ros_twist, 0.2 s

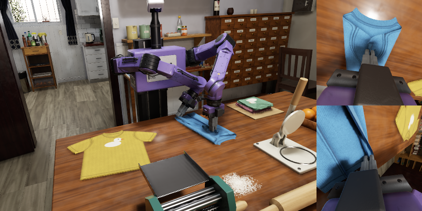R 326 20 28, 10 -66 -75, 10 -74 67, 5. L 553 94 32, 0 1 -100, 14 -99 -1, 4. Base. Camera 1381 -471 531, -88 31 -35, 35 94 -5

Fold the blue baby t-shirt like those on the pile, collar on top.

right_twist: {linear: {x: -0.003, y: 0.016, z: -0.001}, angular: {x: 0.01, y: 0.04, z: 0.00}}
right_gripper: {position: 0.020}
left_twist: {linear: {x: -0.001, y: 0.021, z: 0.005}, angular: {x: 0.00, y: 0.00, z: 0.00}}
left_gripper: {position: 0.024}
cmd_vel: {linear: {x: 0.000, y: 0.000}, angular: {z: 0.00}}
